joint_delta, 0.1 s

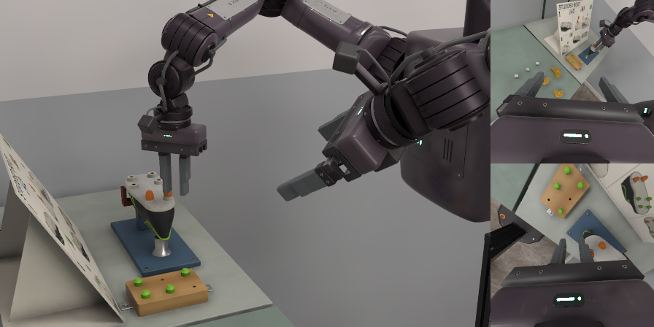R joints 130 40 -131 97 -73 27 89, 513 -255 181, 0 0 -100, 77 -63 0, 24. L joints 66 82 -30 119 -65 36 -72, 457 206 376, 36 -76 -55, -72 -60 36, 110. Torso joints 725. Base. Camera 808 945 656, -32 -89 -33, -94 34 -1

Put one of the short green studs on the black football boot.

R474477496510540484272500 L499501500501501500500500 B500500500
